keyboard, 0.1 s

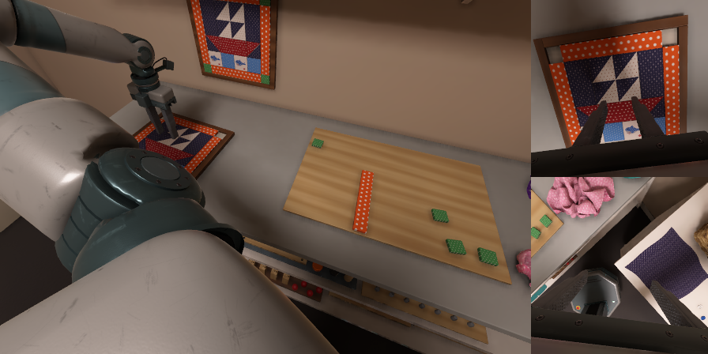R 540 307 -121, 0 100 0, 32 0 -95, 128. L -333 508 622, -1 100 0, 91 1 -42, 49. Base. Head 52 50. Camera 581, 0 77 64, 100 0 0

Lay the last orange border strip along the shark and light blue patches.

L> d27 s10
